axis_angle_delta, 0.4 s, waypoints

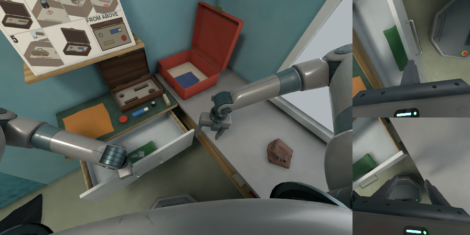R 454 -219 262, 0 8 -100, -24 -97 -8, 92. L 373 189 201, 18 4 -98, -95 -25 -18, 0. Base. Head -8 55. Camera 128 -11 937, 56 -8 -82, -14 -99 0

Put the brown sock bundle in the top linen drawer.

right position: -4.0 -13.8 1.7; rotation: -0.12 0.04 -0.99 16.5; gripper: 10.7
left position: -3.6 -2.4 -4.9; rotation: 0.22 -0.96 -0.17 24.9; gripper: 0.0
base: 0.0 0.0 0.0
head: -0.2 -0.1
